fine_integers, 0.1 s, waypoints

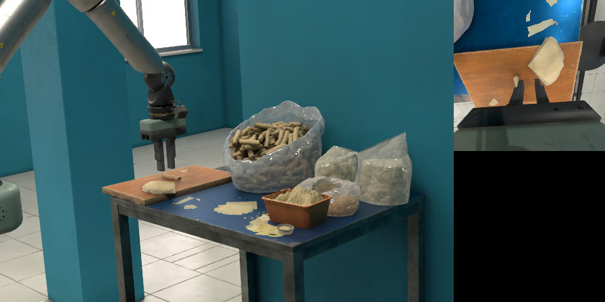R 561 -17 66, 0 0 -100, -100 2 0, 22. Camera -575 -1489 486, 66 72 -21, 73 -68 -6
56141,-1661,6592,-22007,22404,-2,2164

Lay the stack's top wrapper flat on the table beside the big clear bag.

52716,-4476,6497,-21807,22566,-26,2164
